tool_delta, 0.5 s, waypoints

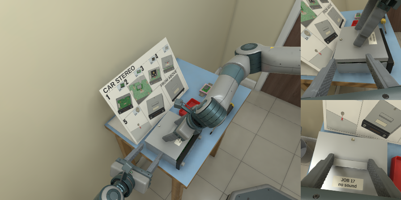R 38 721 436, -41 86 30, 59 0 81, 79. L -49 712 342, 41 47 78, 88 0 -47, 70. Base. Camera 815, -5 77 64, 100 7 0

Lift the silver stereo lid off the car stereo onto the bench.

R513572485512500480490 L500500500500500500500 B500500500
